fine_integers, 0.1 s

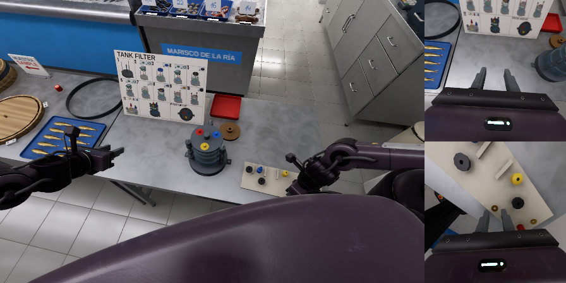R 207 -366 46, 0 0 -100, 34 -94 0, 27. L 496 216 187, 63 -33 -70, -47 -88 0, 40. Base. Head -17 58. Camera 119 -21 713, 50 -15 -85, -29 -96 0
20747,-36603,4645,30919,5410,-22,2662,49593,21572,18711,26587,-6561,11047,4008,0,0,0,-2955,10176

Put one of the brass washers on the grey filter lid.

20686,-36577,3982,30910,5427,9,2662,49632,21578,18699,26573,-6554,11049,4008,-2,17,4,-2951,10176
